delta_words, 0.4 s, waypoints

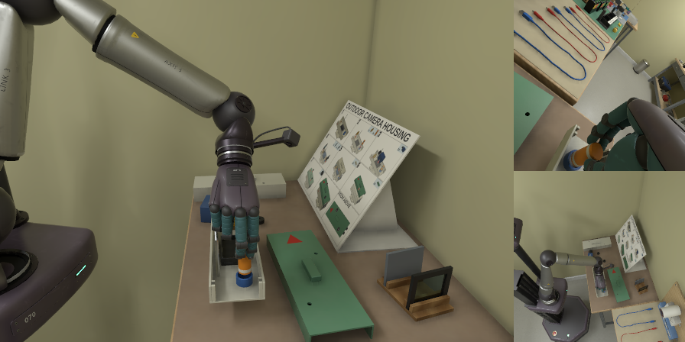R -22 329 509, -4 100 -8, 11 -7 -99, 15, tips 15 25 124, 24 55 126, 6 55 125, -10 43 56, -22 42 51. Base. Camera 455, 0 35 93, 100 0 0

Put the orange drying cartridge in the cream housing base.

R down 6 tipaway 0 close 15t501509498i499494498m499496498r500500500l501500500
